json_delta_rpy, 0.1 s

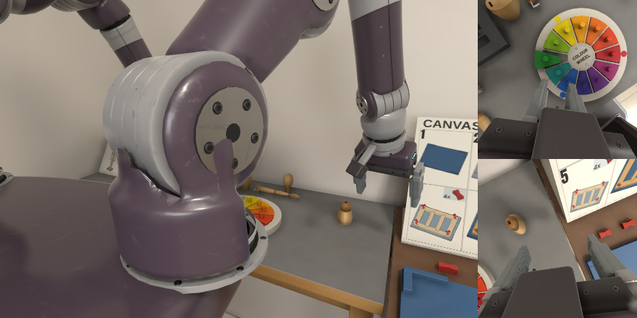R 488 -390 135, 40 -17 -90, -37 -93 1, 94. L 507 55 123, 27 -29 -92, -79 -61 -4, 31. Base. Camera -139 -314 383, 89 36 -29, 37 -93 -2

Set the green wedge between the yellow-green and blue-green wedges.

{"left": {"position": {"x": 17.8, "y": -7.4, "z": -10.2}, "rotation": {"roll": 0.6, "pitch": -0.3, "yaw": 1.0}}}
